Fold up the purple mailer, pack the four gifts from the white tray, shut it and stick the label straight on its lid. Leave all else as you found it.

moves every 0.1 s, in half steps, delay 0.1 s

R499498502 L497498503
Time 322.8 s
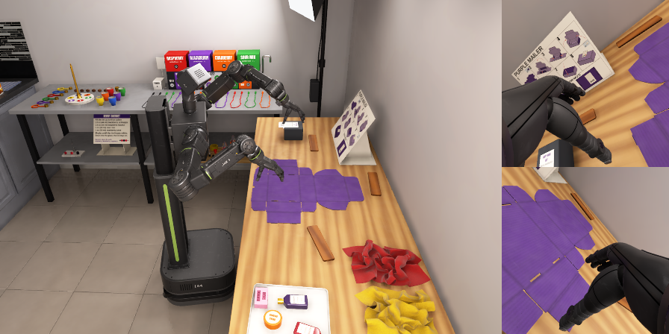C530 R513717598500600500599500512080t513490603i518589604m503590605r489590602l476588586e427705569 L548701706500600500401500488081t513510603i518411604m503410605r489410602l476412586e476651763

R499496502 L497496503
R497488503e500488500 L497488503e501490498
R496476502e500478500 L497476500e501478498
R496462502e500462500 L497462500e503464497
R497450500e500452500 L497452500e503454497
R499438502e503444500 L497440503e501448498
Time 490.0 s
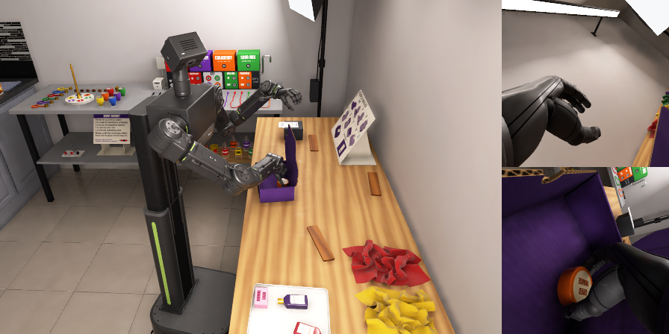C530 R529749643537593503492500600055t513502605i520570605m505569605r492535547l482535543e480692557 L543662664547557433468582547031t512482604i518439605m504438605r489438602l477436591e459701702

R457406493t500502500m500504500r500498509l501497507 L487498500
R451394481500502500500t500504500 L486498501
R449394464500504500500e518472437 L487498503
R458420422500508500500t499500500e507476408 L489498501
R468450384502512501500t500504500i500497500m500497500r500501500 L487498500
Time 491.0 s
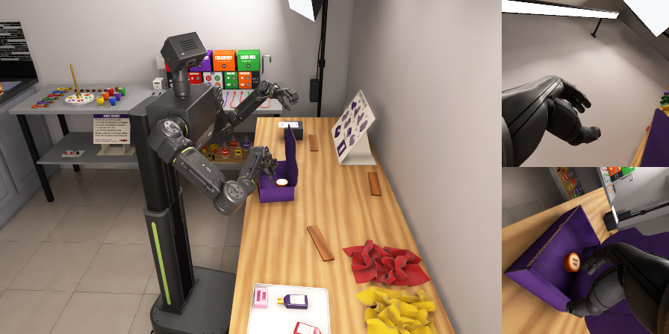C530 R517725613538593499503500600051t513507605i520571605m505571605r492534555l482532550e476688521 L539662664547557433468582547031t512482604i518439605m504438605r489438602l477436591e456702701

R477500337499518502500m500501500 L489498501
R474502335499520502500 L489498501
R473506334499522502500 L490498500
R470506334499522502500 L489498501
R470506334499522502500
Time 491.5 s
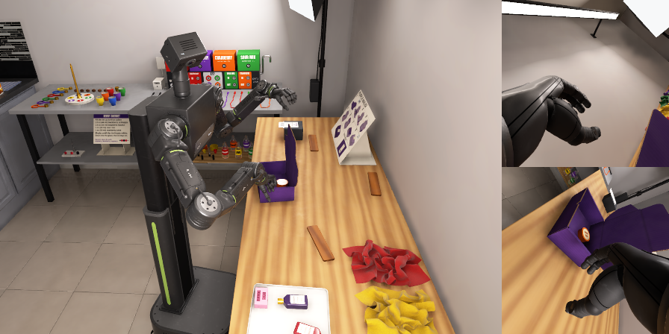C530 R512725576537593494518500598053t513507605i520573606m505573605r492534555l482532550e457682495 L537662665547557433468582547031t512482604i518439605m504438605r489438602l477436591e455703701

R469506336500522503500 L490498502
R471506335500522500500 L492498501
R470506337500522500500 L490500502
R470506337499522502500 L492500501
R470506337499524502500 L490500502
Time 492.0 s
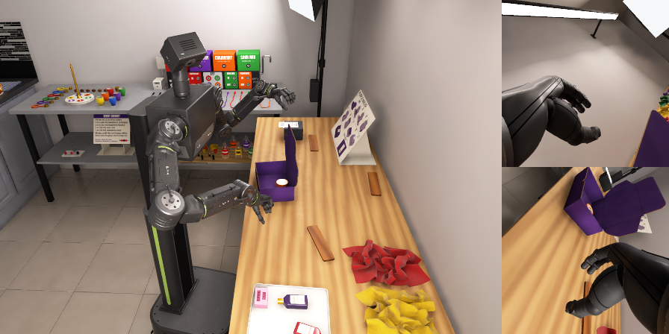C530 R507726545535593489531499595053t513507605i520573606m505573605r492534555l482532550e433668479 L536662665547557433468582547031t512482604i518439605m504438605r489438602l477436591e454703701

R472506338499524502500
R472506338500524500500 L492498504
R472504338500522500500 L493498502
R470504337499522502500 L493498502
R470504337499522502500 L493500502
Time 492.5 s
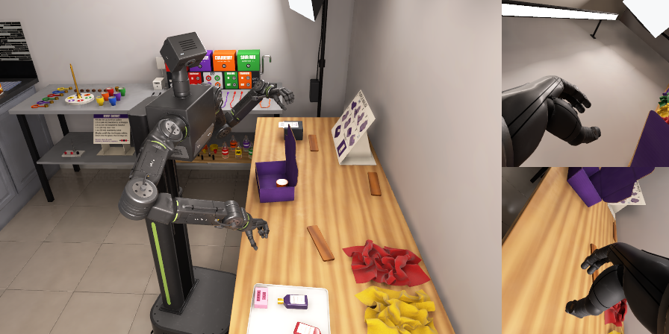C530 R501728508532593484548499588053t513507605i520573606m505573605r492534555l482532550e415655475 L535662666547557433468582547031t512482604i518439605m504438605r489438602l477436591e453703700

R472504338499522502500 L493500502
R472506338500522500500 L493500502
R472504338500522500500 L493498502
R469504338500522500500 L493498502
R470504340500522500500 L493498502
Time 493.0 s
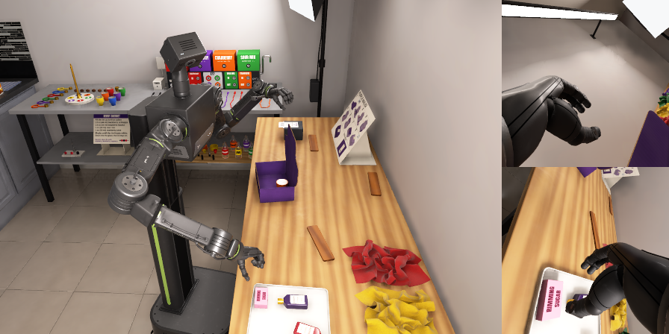C530 R495730474527594479561500579053t513507605i520573606m505573605r492534555l482532550e409649475 L534662666547557433468582547031t512482604i518439605m504438605r489438602l477436591e452704700

R471504345499522502500 L493498502
R474504363499520502500 L493500502
R480502388499516502500 L493500502
R485502429 L495500503
hold
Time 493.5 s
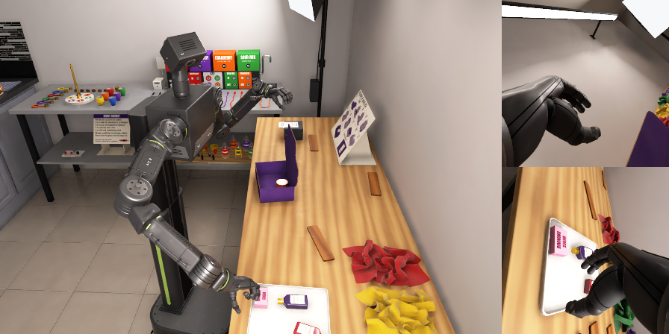C530 R490730446524594476571500571053t513507605i520573606m505573605r492534555l482532550e412653475 L533662666547557433468582547031t512482604i518439605m504438605r489438602l477436591e452704700

hold
hold
hold
R499498502500502500500
hold
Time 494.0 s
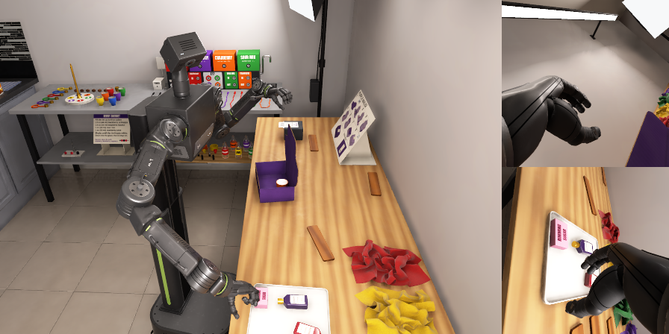C530 R489731442523594475572500569053t513507605i520573606m505573605r492534555l482532550e414654475 L533662666547557433468582547031t512482604i518439605m504438605r489438602l477436591e451704700

hold
hold
B499497504
B497490515
B494479530
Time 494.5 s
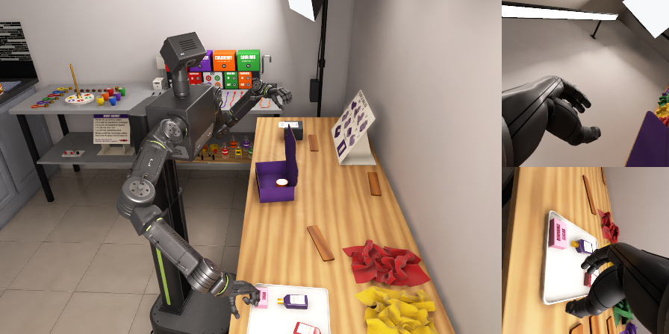C530 R491730442523594475572500569053t513507605i520573606m505573605r492534555l482532550e414654475 L532662667547557433467582547031t512482604i518439605m504438605r489438602l477436591e451704700

B492467545
B490458557
B489452566
B488449571
B489448572
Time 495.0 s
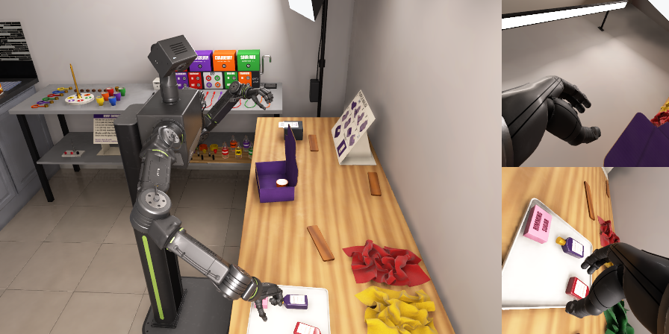C530 R511730440528594481557500582053t513507605i520573606m505573605r492534555l482532550e428654460 L508662669559557444459582540031t512482604i518439605m504438605r489438602l477436591e426704688

B489451569
B490456562
B491464551
B494474536
B496486521
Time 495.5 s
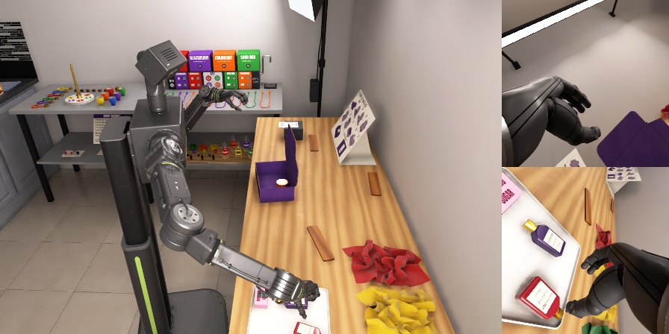C530 R536731443531594488538500593053t513507605i520573606m505573605r492534555l482532550e452654444 L482662665570557458451582530031t512482604i518439605m504438605r489438602l477436591e396704665

R499496507
hold
hold
hold
L497496495500500500500
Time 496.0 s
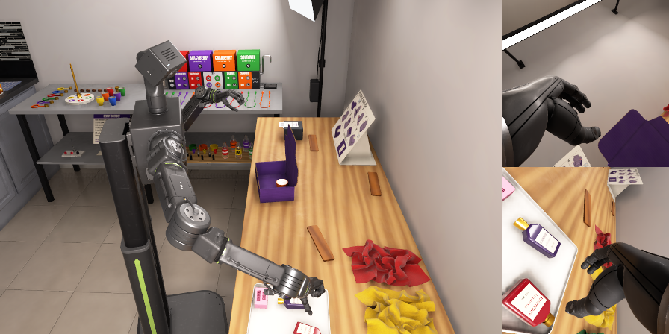C530 R539730445532594488535500593053t513507605i520573606m505573605r492534555l482532550e456654442 L480662667571557460450582528031t512482604i518439605m504438605r489438602l477436591e392704661

hold
hold
hold
hold
R488518493500502503500
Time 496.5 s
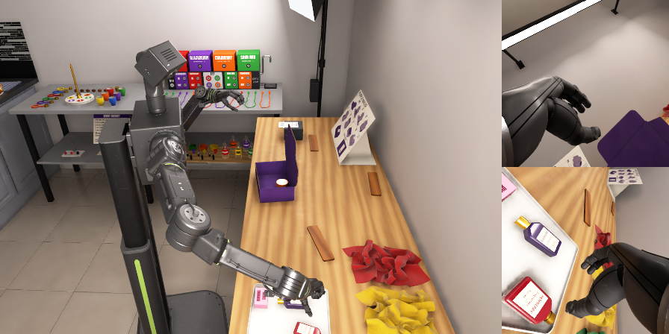C530 R539731445532594488536500593053t513507605i520573606m505573605r492534555l482532550e456654442 L480662666571557460450582528031t512482604i518439605m504438605r489438602l477436591e392704661

R478540480502504504500
R470560470504506508500
R467566468504506508500
R473566473502504507500
R484560479501502506500
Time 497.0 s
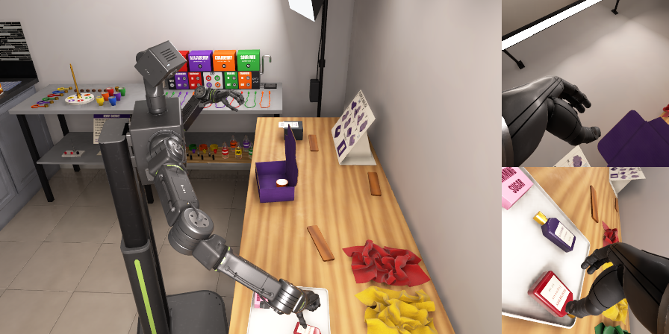C530 R534740440527596489538500592053t513507605i520573606m505573605r492534555l482532550e457658443 L480662666571557460450582528031t512482604i518439605m504438605r489438602l477436591e392704661

R497554487500502503500
R503550493
R505534497
hold
hold
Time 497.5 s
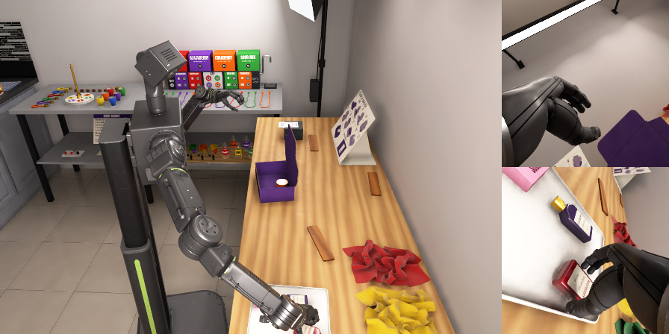C530 R534751438525596490539500592053t513507605i520573606m505573605r492534555l482532550e462668448 L480662666571557460450582528031t512482604i518439605m504438605r489438602l477436591e392704661

Rt500502500i500498500m500497500
Rt500504500i500496500m500495500
Ri500496500m500495500
Rt500504500i500495500m500495500
Rt500504500i500495500m500495500
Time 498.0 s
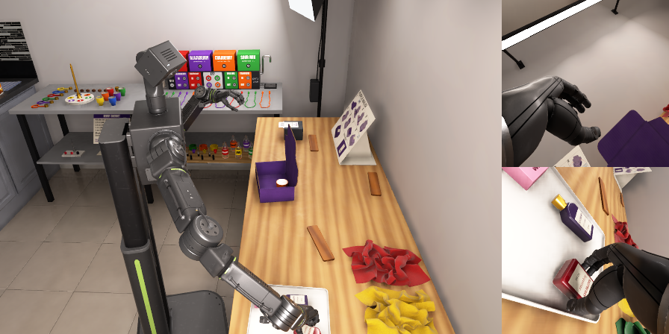C530 R534751438525596489539500592046t513510605i520569606m505568605r492534555l482532550e462668448 L480662666571557460450582528031t512482604i518439605m504438605r489438602l477436591e392704661

Rt500504500i500495500m500495500
Rt500499500i500495500m500499500
Rt500502500i500499500m500499500
Rt500508499i500497499m500496499r500500499l500501499
Rt501516498i499495499m500493498r500500497l500500498
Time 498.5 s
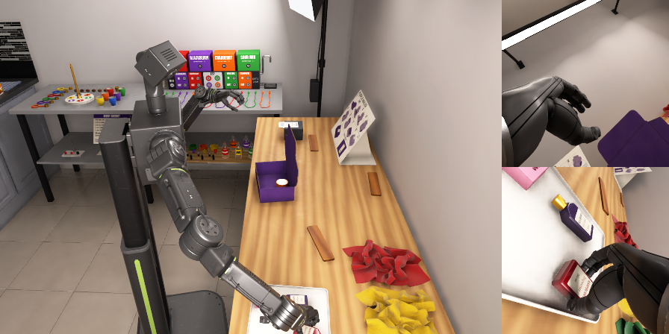C530 R534751438525596489539500592041t513511605i520565606m505565606r492534555l482533549e462668448 L480662666571557460450582528031t512482604i518439605m504438605r489438602l477436591e392704661

R497496500t501517498i499493499m500492498
R497478500t501517497i499492499m500491498l501500498e486492491
R497454500t501516497r499500498l501501498e477478481
R497424500r499500498
R499402502r500500498l500500498
R499396502
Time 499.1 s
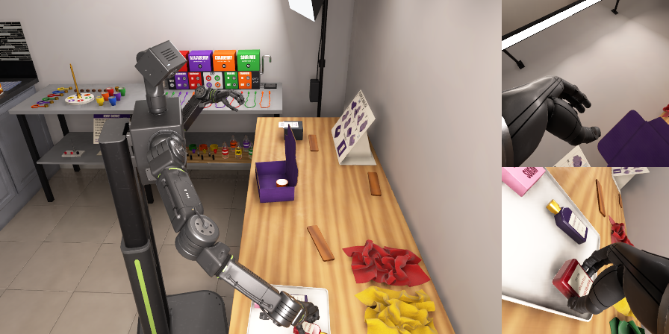C530 R534746438525596489539500592039t513513605i520564605m506564606r492534551l483533546e459665446 L480662666571557460450582528031t512482604i518439605m504438605r489438602l477436591e392704661

R499404502r500500498l500500498
R497434500
R497464500
Rr500501498l500501499
R499494502
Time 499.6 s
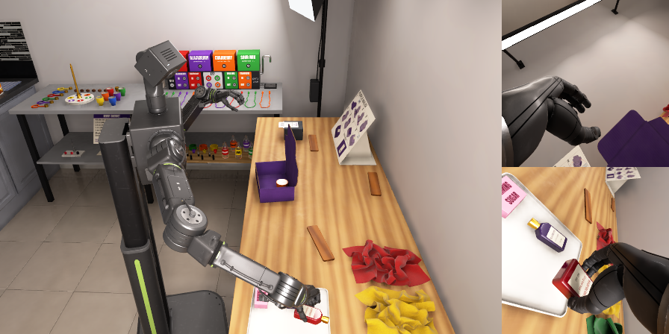C530 R534729438525596489539500592039t513513605i520564605m506564606r492534549l482533544e454654441 L480662666571557460450582528031t512482604i518439605m504438605r489438602l477436591e392704661

hold
hold
R493496538500498500500
R488496575500496500500
R484494615500492500500
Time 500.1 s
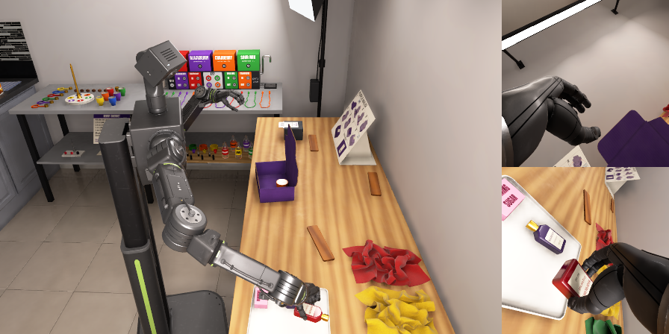C530 R534729440525596489539500592039t513513605i520564605m506564606r492535548l482534543e454653441 L480662666571557460450582528031t512482604i518439605m504438605r489438602l477436591e392704661

R481494641500490500500
R481492654500490500500
R480492659501490498500
R480492661501490498500
R479492663503490500500
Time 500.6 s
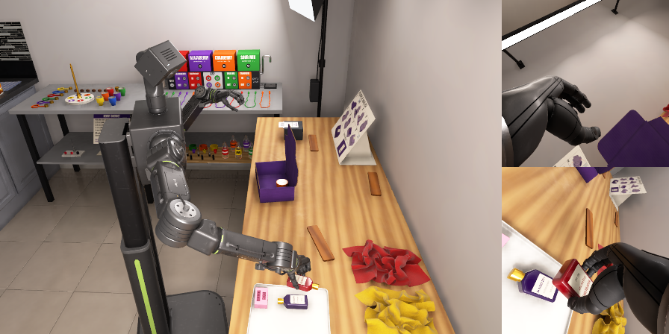C530 R531728469526596490533501594039t513513605i520564605m506564606r492535548l482534543e451649440 L480662666571557460450582528031t512482604i518439605m504438605r489438602l477436591e392704661

R479490663503490500500
R478490660503490500500
R480490661501490498500
R480492659501490498500e547554528
R480492659501490498500
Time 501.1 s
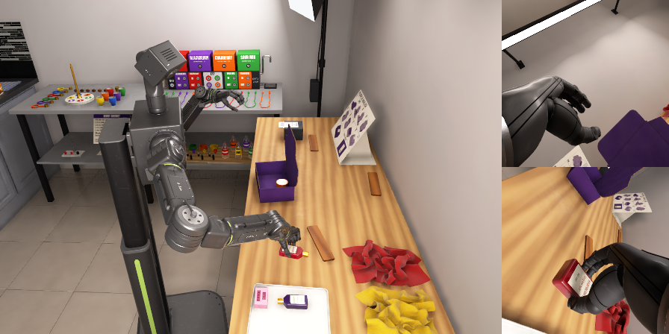C530 R527727499526596492527501596039t513513605i520564605m506564606r492535548l482534543e455655442 L480662666571557460450582528031t512482604i518439605m504438605r489438602l477436591e392704661

R480492659501490498500
R480492659500490500500
R480492659500490500500
R480492659500490500500
R480492659501490498500
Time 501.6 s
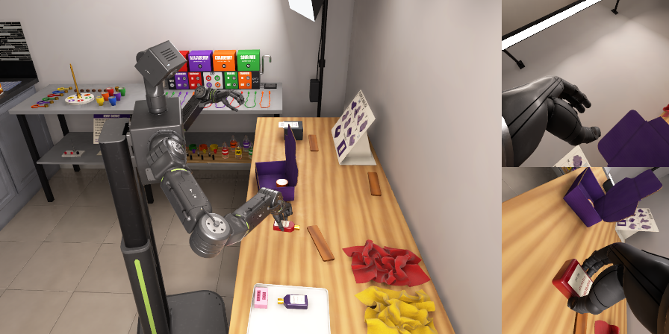C530 R523726536527596494519501598039t513513605i520564605m506564606r492535548l482534543e467670452 L480662666571557460450582528031t512482604i518439605m504438605r489438602l477436591e392704661

R480494659501490498500
R480494659501488498500
R480494659501486498500e564550624
R478496657503486500500
R478496657503484500500
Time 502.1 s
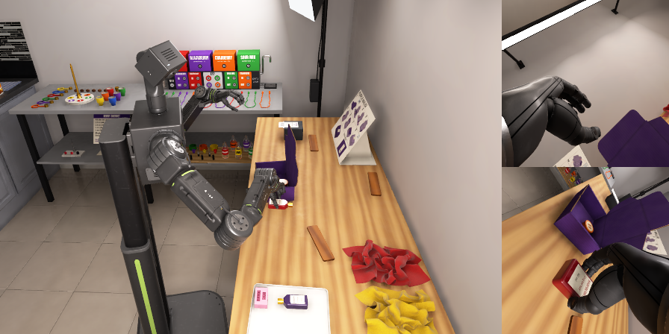C530 R519725566527596496512501599039t513513605i520564605m506564606r492535548l482534543e481684474 L480662666571557460450582528031t512482604i518439605m504438605r489438602l477436591e392704661

R479498656500484500500
R483500651500484500500
R485502645501484498500
R490504639501486498500
R494506634503488500500
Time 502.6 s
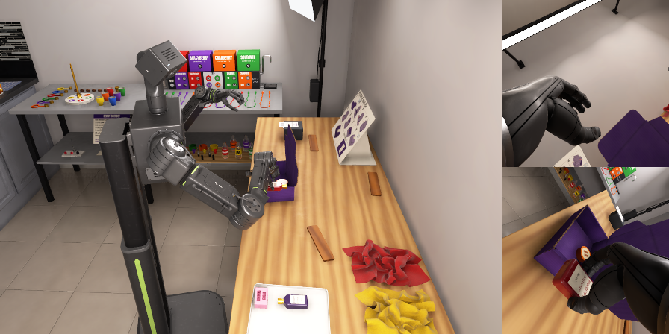C530 R516725601527596499499501600039t513513605i520564605m506564606r492535548l482534543e490689503 L480662666571557460450582528031t512482604i518439605m504438605r489438602l477436591e392704661

R498512627503488500500
R501524617503490500500
R506544585501492498500
R512564551
R519578521
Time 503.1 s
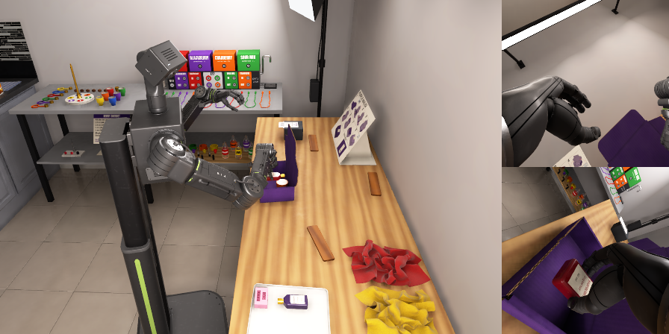C530 R516729625527596501492501600039t513513605i520564605m506564606r492535548l482534543e490688529 L480662666571557460450582528031t512482604i518439605m504438605r489438602l477436591e392704661

R522584505e489506527
R521580496e496496520
R519570495e502490520
R517556495e502488520
R513546497t500512498i500494499m499493498r500501499e502488520
